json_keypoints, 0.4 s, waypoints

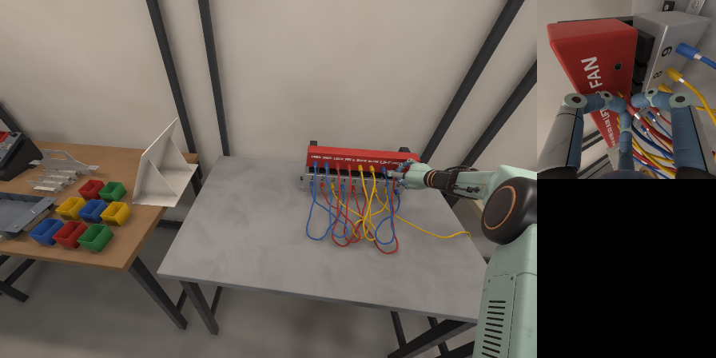R 770 -167 1028, 79 34 -51, -62 43 -66, 11, tips 0 -9 128, 14 8 133, -14 7 133. Base. Camera 52 222 1565, 75 11 -66, 14 -99 0
{"arm": {"points": [675.4, -207.6, 1089.6, 779.5, -173.0, 1038.5, 760.6, -160.0, 1018.1], "thumb": [0.0, -9.0, 128.2], "index": [13.6, 8.2, 133.1], "middle": [-13.7, 6.5, 133.0]}, "base": [0.0, 0.0, 0.000]}

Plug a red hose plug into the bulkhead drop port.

{"arm": {"points": [664.8, -199.2, 1074.9, 778.0, -175.6, 1041.1, 769.6, -165.7, 1025.9], "thumb": [0.0, -7.4, 128.9], "index": [-1.5, -0.8, 121.1], "middle": [3.2, -0.6, 120.0]}, "base": [0.1, 0.0, 0.000]}
